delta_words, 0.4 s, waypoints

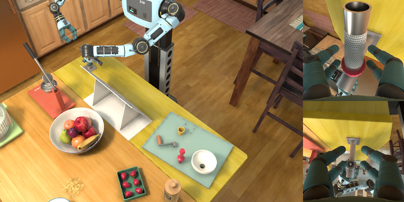R -532 1220 1538, 46 71 -54, 70 9 71, 30, tips 19 -23 131, 19 23 131, -19 23 131, -19 -23 131. L -366 1225 1361, -8 77 64, -62 47 -63, 58, tips 18 37 131, 19 -38 131, -19 -38 131, -19 38 131. Base. Camera 1360, 1 77 63, 100 -1 0

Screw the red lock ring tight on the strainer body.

R right 0 tipnear 1 open 1t500500500i500500500m500500500r500500500 L right 0 tipaway 0 close 36t500481497i500526495m500526495r500473495 B500500500
